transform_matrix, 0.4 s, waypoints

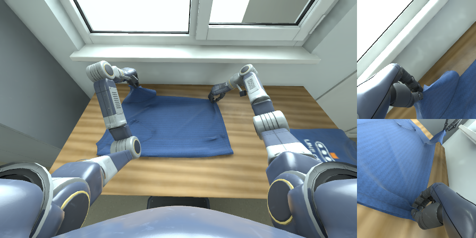R 627 -231 817, 4 2 -100, 9 100 2, 0, tips 16 44 121, 20 58 125, 3 57 125, -12 51 122, -28 53 109. L 629 237 944, 20 0 -98, -95 25 -20, 0, tips 15 -40 125, 21 -52 126, 6 -50 126, -13 -47 122, -28 -48 109. Base. Head 0 56. Camera 106 0 1388, 56 0 -83, 0 -100 0
right matrix: -0.995 0.087 0.041 0.627 0.088 0.996 0.015 -0.231 -0.039 0.019 -0.999 0.817; gripper: 0.000; thumb: 0.016 0.044 0.121; index: 0.020 0.058 0.125; middle: 0.003 0.057 0.125; ring: -0.012 0.051 0.122; little: -0.028 0.053 0.109
left matrix: -0.240 -0.949 0.204 0.629 -0.969 0.245 0.003 0.237 -0.053 -0.197 -0.979 0.944; gripper: 0.000; thumb: 0.015 -0.040 0.125; index: 0.021 -0.052 0.126; middle: 0.006 -0.050 0.126; ring: -0.013 -0.047 0.122; little: -0.028 -0.048 0.109
base: 0.000 0.000 0.000
head: 0.000 0.976

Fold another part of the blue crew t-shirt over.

right matrix: -0.988 0.096 0.122 0.617 0.096 0.995 -0.009 -0.234 -0.123 0.003 -0.992 0.839; thumb: 0.019 0.070 0.108; index: 0.020 0.039 0.117; middle: 0.005 0.047 0.121; ring: -0.012 0.052 0.122; little: -0.028 0.054 0.109
left matrix: -0.240 -0.949 0.205 0.629 -0.969 0.245 0.003 0.237 -0.053 -0.198 -0.979 0.944; thumb: 0.020 -0.078 0.104; index: 0.019 -0.029 0.115; middle: 0.005 -0.039 0.120; little: -0.028 -0.049 0.109
